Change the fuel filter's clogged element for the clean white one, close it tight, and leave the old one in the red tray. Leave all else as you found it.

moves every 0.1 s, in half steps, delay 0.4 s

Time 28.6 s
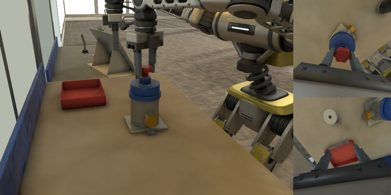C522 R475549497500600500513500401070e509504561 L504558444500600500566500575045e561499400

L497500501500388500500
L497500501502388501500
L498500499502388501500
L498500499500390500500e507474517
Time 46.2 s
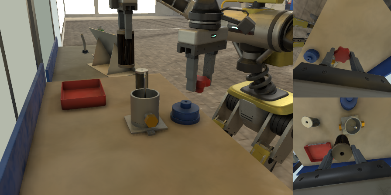C522 R486533459500600499536499407055e506491526 L535548385500600500425500434045e605484371

R427542563500516500500e493526527
R427544563500516500500e492528521
R427546563500514500500e493528514
R427546563500514500500e493528507
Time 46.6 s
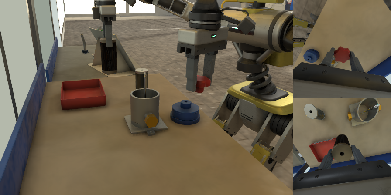C522 R469542474500600500525500403055e504497536 L535548385500600500425500434045e605484371

R427544563500514500500e491528499
R429542560502514501500e491530492
R444536549501512503500e493524493
R460526533501508503500e495516489
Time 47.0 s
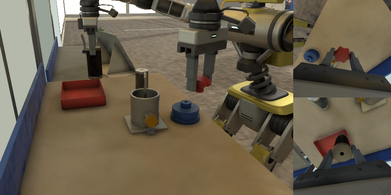C522 R453552488500600500513500401055e502503540 L535548385500600500425500434045e605484371

R479512517e497508491
R494504505500502500500e499502497
R500500500
hold
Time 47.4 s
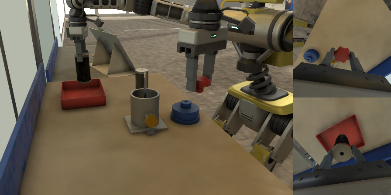C522 R439561500500600500504500400055e500509539 L535548385500600500425500434045e605484371

R501502498
R501524498
R500548500
R500558500
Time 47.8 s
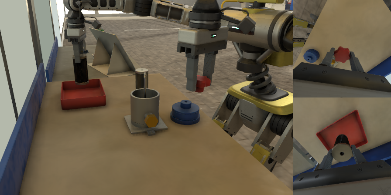C522 R438562501500600500502500400055e500510538 L535548385500600500425500434045e605484371

R501556498
R501544498
R500534500500500500525
R500518500
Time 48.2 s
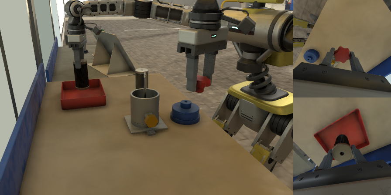C522 R438569501500600500502500400055e499513539 L535548385500600500425500434045e605484371

hold
hold
hold
hold
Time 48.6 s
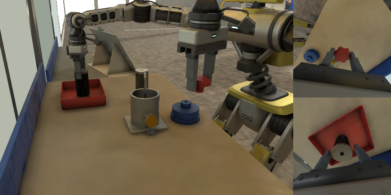C522 R438579501500600500502500400080e499517539 L535548385500600500425500434045e605484371

R500476500
R504454501500500500503
R529452503500498500500
R559466507
R582478511500498500500e527474580
R599486512500496500505
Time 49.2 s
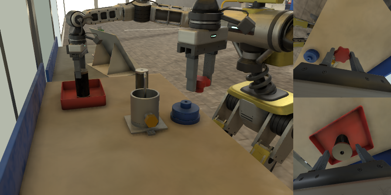C522 R438575501500600500502500400080e499517539 L535548385500600500425500434045e605484371

R609492512
R609496512499496497500
R609498512
R609498512501498498505
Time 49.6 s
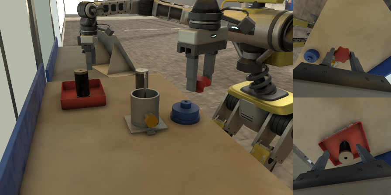C522 R452568502499600500504500400088e503511551 L535548385500600500425500434045e605484371

R609500512501496498500
R604500511e531506543
R585502511
R561502506499498497500
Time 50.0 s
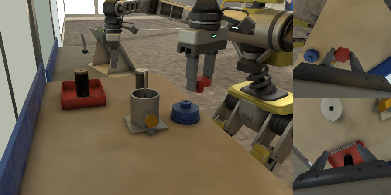C522 R478567505499600500507500400093e512512570 L535548385500600500425500434045e605484371

R534502504
hold
R500500500500500500500
hold
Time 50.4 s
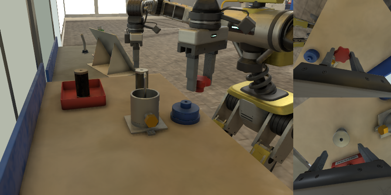C522 R495567507499600500508500400093e516513576 L535548385500600500425500434045e605484371

R501504498500500500492
R507520497
R513536495500500500493
R511542495
R504538498
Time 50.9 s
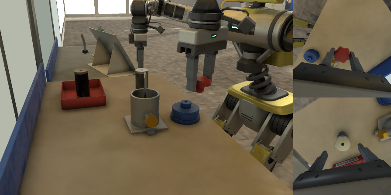C522 R498567508500600500509500400093e517514577 L535548385500600500425500434045e605484371

R500528500
R500520500
hold
hold
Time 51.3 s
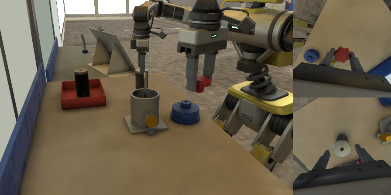C522 R500575507500600500509500400078e517516577 L535548385500600500425500434045e605484371

hold
R500500500500500500460
R500500500500500500460
R500500500500500500460
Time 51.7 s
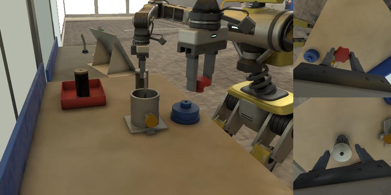C522 R500578507500600500509500400078e516517577 L535548385500600500425500434045e605484371

R500500500500500500460
R500500500500500500490
R500500500500500500490
R500486500500500500490
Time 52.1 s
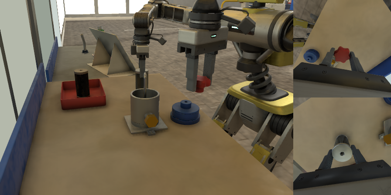C522 R500578507500600500509500400054e516517577 L535548385500600500425500434045e605484371

R499462497500498500500
R500440478500494500500e491470482
R503426451500490500500
R505424430500486500500
R504426420500484500500
R505428416500484500500
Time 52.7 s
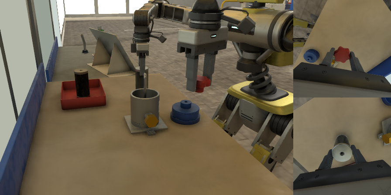C522 R500575507500600499510499400054e517516577 L535548385500600500425500434045e605484371

R504430413500484500500e478446416
R506434411500484500500
R506434411500486500500
R505438409500486500500
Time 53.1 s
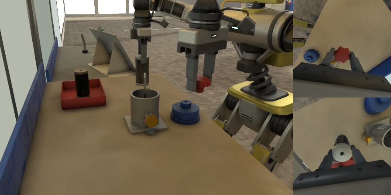C522 R501557491500600500521500402054e509503560 L535548385500600500425500434045e605484371

R505440409499484502500
R506444407499484502500e509468406
R505448406500484500500e516470404
R505466416500486500500
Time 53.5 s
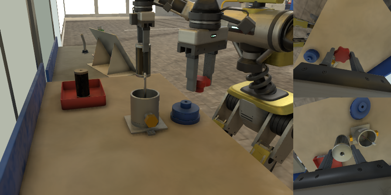C522 R502544474500600500531500405054e506495545 L535548385500600500425500434045e605484371

R503490436497490501500
R501504464497494501500
R499504487
R499500497
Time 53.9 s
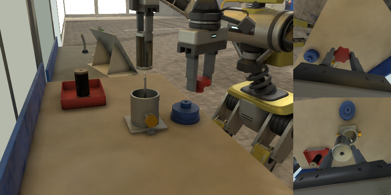C522 R503531453500600501542501409054e508488524 L535548385500600500425500434045e605484371

hold
hold
R499512502
R499524502
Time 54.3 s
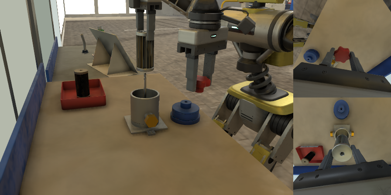C522 R504530444500600500547500412054e509488515 L535548385500600500425500434045e605484371

R499528502
R500530500
R500552500
R500580500
R497600501e483534503
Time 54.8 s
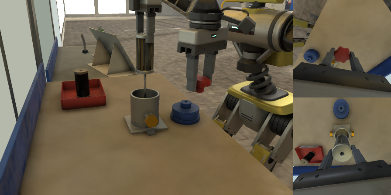C522 R504533444500600499547500412054e508489515 L535548385500600500425500434045e605484371

R497610501
R500612500
R500608500
R500590500
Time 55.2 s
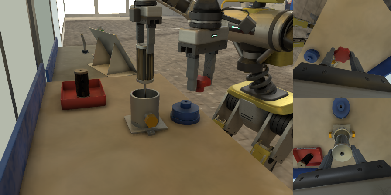C522 R504542444499600499547500412054e506493516 L535548385500600500425500434045e605484371

R502570501
R501554503
R501544503
R500530500
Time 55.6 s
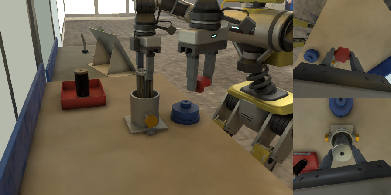C522 R503563444499600499547500412054e503501516 L535548385500600500425500434045e605484371

hold
hold
R499514502
R499514502501500498526
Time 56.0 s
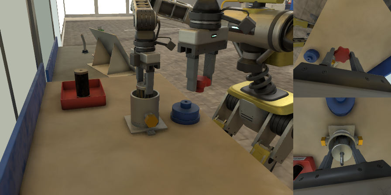C522 R504573444500600499547499412054e501506515 L535548385500600500425500434045e605484371

R499508502
R499496502
R500466500
R502450501e508470503
R500440500
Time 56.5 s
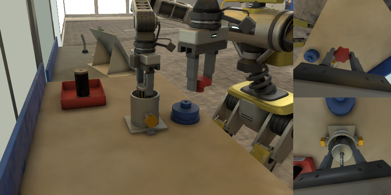C522 R504574444500600500547500412074e501507515 L535548385500600500425500434045e605484371

R504442501
R524466507
R544498514
R565524518
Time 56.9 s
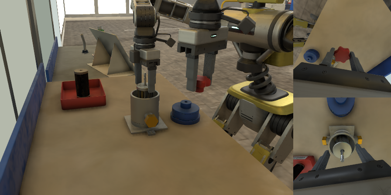C522 R504568444500600499547499412080e502503516 L535548385500600500425500434045e605484371

R577538522500500500497
R582548523e501502496
R580552522e502500490
R577552522
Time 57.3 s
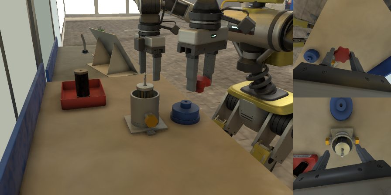C522 R509561446500600500547500412080e503499517 L535548385500600500425500434045e605484371

R573550521
R560542519
R542530512
R523514506
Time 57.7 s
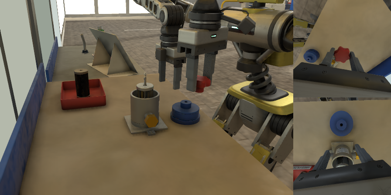C522 R526571450500600500547500412077e503500517 L535548385500600500425500434045e605484371

hold
R500500500
hold
R500504500500500500489
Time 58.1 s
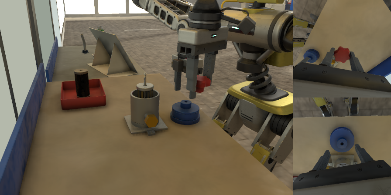C522 R539580454500600500547500412077e503502513 L535548385500600500425500434045e605484371

R500520500
R500534500502500501481
R498538499
R498534499
R500526500
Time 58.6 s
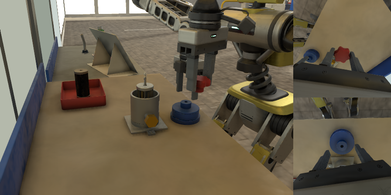C522 R540580454500600499547499412077e503502512 L535548385500600500425500434045e605484371

R500516500
R500508500
hold
hold
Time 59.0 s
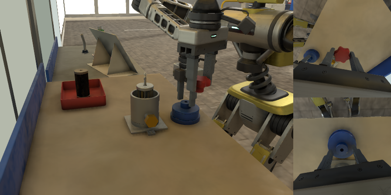C522 R540588454500600500547500412058e503506510 L535548385500600500425500434045e605484371

R500500500498500499460
R500500500500500500460
R500500500500500500460
hold
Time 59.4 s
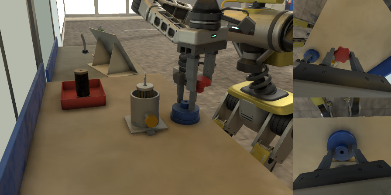C522 R540590454500600500547500412058e502507509 L535548385500600500425500434045e605484371

R500496500
R500472500
R500440500e507462515
R497412501e511450522
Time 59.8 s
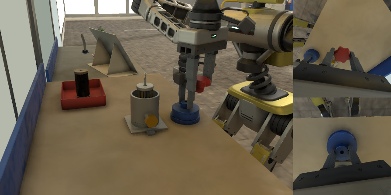C522 R540590454500600500547500412037e502507509 L535548385500600500425500434045e605484371

R494394498e514446529
R486390495
R480392494
R470394491
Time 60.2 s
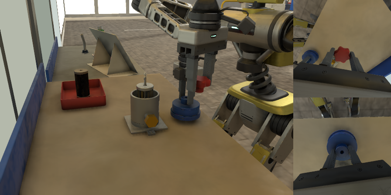C522 R540584454500600500547500412038e503504511 L535548385500600500425500434045e605484371

R459400489
R444412483e511476512
R426428477e508484503
R411458474e500502493
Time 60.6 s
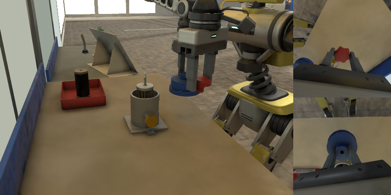C522 R537561454500600500547500412038e506493518 L535548385500600500425500434045e605484371

R403488471e494516484
R409520473e490524479
R426542477
R458554488
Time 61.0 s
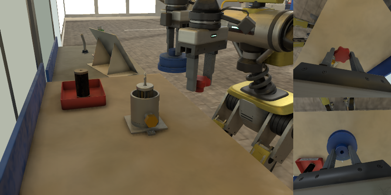C522 R522540449500600500547500412038e507489520 L535548385500600500425500434045e605484371

R486552495
R498532499
hold
hold
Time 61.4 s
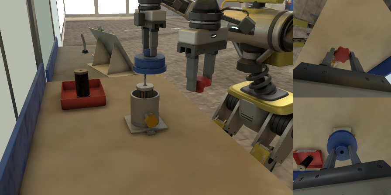C522 R506544445501600500547500412038e506494517 L535548385500600500425500434045e605484371

hold
R500512500
R500524500
R500530500
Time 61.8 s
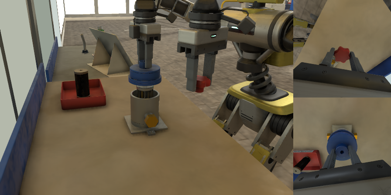C522 R504551444500600500547500412038e504497516 L535548385500600500425500434045e605484371

R500530500
R500532500
R500534500
R500530500
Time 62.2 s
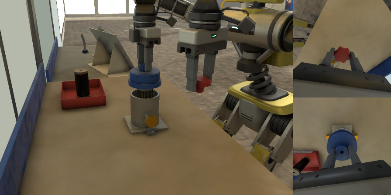C522 R504556444500600500547500412038e503499516 L535548385500600500425500434045e605484371

R500524500
R502514501
hold
hold
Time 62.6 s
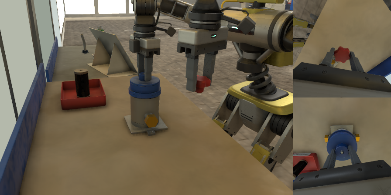C522 R503562444500600500547500412038e502502516 L535548385500600500425500434045e605484371

R500502500500500500527
R500496500
R502476501e506482502
R501454503 L498498503
R493450514500504500500 L488496524
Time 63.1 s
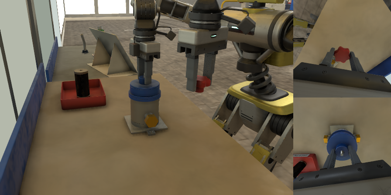C522 R503564444500600500547500412038e502503516 L535548385500600500425500434045e605484371

R483456532500508500503 L476498549
R470464557500512500500 L461498573
R462470576500514500503 L453496589
R456476584500516500500 L451496595
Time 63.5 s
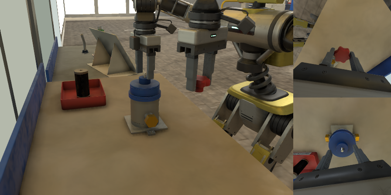C522 R503558444500600500546500411065e503500516 L534548386500600500425500434045e605484371

R455482586501516498503e505498577 L449496594
R455486586501516498500e509500575 L449498594
R454486587500516500503e510506573 L449500594
R454488587502516501500e513510570 L452502593
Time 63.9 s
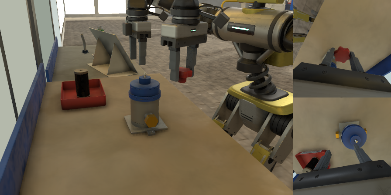C522 R496550458499600499538500407071e503498528 L525547402500600500425500434045e595481378

R455492586502516501500e516512565 L452502593
R455496586500516500500e517516560 L453508589
R456498584500516500503e516518555 L456514581
R466506566500512500500e511516540 L470524557
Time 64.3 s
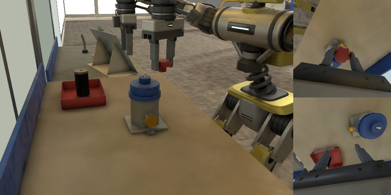C522 R486547477500600499526499403077e505498545 L514547423500600500425500434045e580480390

R476512544502508501500 L485530529
R490508522 L494520508
R498502506501502498500 L499506502
R500500500
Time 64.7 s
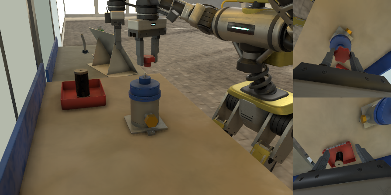C522 R477546495500600499514499401080e508502558 L505549442500600500425500434045e568483405

hold
L500502500
L501510498
L501520498
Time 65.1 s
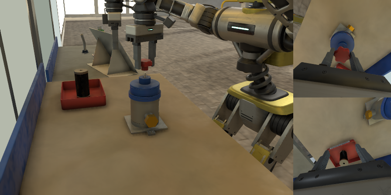C522 R475548499500600500511500401080e509504562 L503553444500600500425500434045e565485408

L501524498
L500522500
L500512500
hold
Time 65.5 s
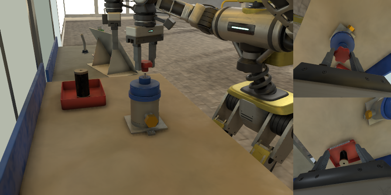C522 R475548499500600500511500401080e509504562 L504554444500600500425500434045e565485408

L500506500
hold
L500500500
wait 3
L500502500500546500500
L500506500500592500500
